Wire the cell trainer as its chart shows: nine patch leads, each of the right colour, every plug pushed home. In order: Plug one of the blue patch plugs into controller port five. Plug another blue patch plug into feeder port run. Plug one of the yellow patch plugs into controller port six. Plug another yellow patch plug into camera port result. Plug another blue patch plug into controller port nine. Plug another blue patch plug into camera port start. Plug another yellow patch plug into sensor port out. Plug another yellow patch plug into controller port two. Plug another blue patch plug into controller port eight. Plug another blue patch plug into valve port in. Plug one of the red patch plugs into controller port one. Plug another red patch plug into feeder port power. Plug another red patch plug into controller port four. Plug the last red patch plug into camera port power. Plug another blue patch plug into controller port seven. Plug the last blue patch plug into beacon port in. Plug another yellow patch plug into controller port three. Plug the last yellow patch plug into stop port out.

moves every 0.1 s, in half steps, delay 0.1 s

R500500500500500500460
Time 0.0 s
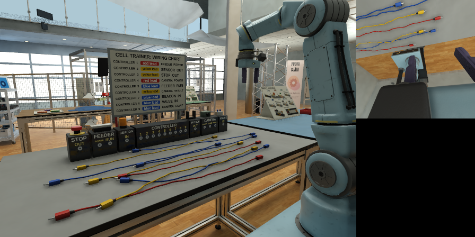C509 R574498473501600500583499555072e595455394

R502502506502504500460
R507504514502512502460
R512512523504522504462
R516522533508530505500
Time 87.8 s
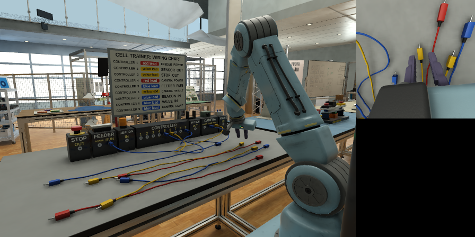C509 R575562483527589536579500439025e554466401

R496530502500508500500
R498534502500508500500
R498528502
R500518500500502500475
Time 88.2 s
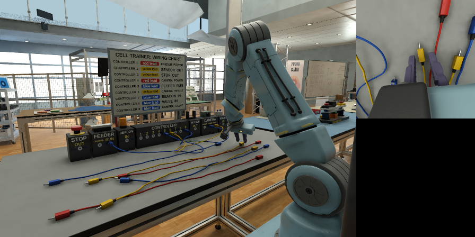C509 R574568484529589534576500435025e550469405

R502508498
R502504498
hold
hold
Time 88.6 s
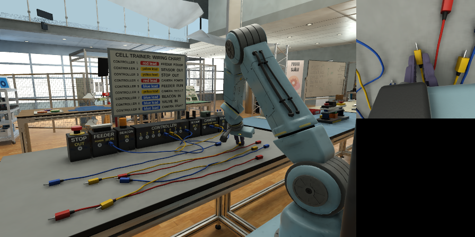C509 R574570484530589534575500434013e549470406

hold
R498490498500490500500
R496478498500482498500
R490464501500474500500
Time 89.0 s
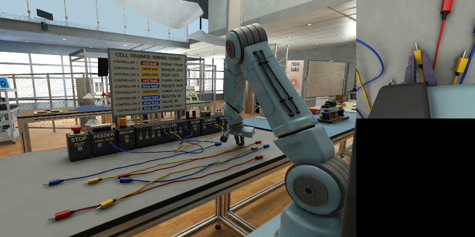C509 R574570484529589535577500436013e550469405

R480456505500466500500
R473442510500462500500
R463438515500462500500
R457442521500462500500
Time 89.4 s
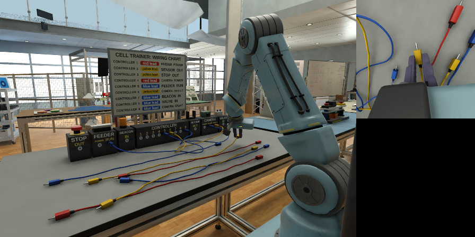C509 R570560485520589541590500457013e558464399

R450446526500462500500
R444458530500462500500
R438466535500462500500
R435482539500462502500
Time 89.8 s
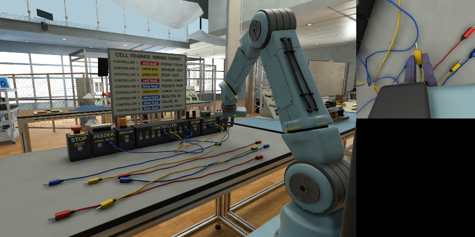C509 R559548490508589544599499484013e564462397

R433496541500462502500
R437512541500462500500
R439522541502462500500
R443534538502462500500
